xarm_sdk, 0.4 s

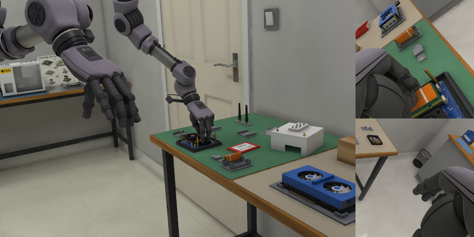R 401 -299 302, 0 0 -100, 100 0 0, 96, tips 15 -12 123, 26 105 124, 5 106 125, -16 106 122, -40 102 103. L 231 348 34, 5 -5 -100, -90 43 -7, 0, tips 14 -56 115, 22 -70 129, 5 -68 130, -12 -43 56, -28 -40 51. Base. Camera 893 -809 475, -53 81 -26, 84 53 -7
right.set_servo_cartesian([401.2, -299.0, 302.4, 179.9, -0.1, 90.0])
right.set_gripper_position(850)
right.move_thumb(15.0, -12.1, 123.1)
right.move_index(25.9, 105.4, 124.4)
right.move_middle(5.0, 106.3, 125.3)
right.move_ring(-16.1, 106.2, 121.7)
right.move_little(-39.7, 102.0, 103.2)
left.set_servo_cartesian([230.8, 347.5, 33.7, -176.2, -1.1, -115.3])
left.set_gripper_position(0)
left.move_thumb(14.1, -56.3, 115.4)
left.move_index(22.5, -70.2, 128.8)
left.move_middle(5.0, -67.8, 129.7)
left.move_ring(-11.7, -42.5, 56.1)
left.move_little(-27.7, -39.9, 50.5)
base.move(0.0, 0.0, 0.0)

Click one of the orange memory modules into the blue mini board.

right.set_servo_cartesian([400.1, -299.9, 302.9, 180.0, 0.0, 90.0])
right.move_thumb(15.0, -12.0, 123.1)
left.set_servo_cartesian([228.5, 347.4, 36.9, -176.6, -0.9, -115.1])
left.move_thumb(23.9, -88.6, 88.7)
left.move_index(18.2, -20.6, 105.9)
left.move_middle(5.0, -25.2, 103.7)
left.move_ring(-11.8, -42.5, 56.2)
left.move_little(-27.4, -39.5, 50.7)
base.move(0.2, 0.1, 0.0)
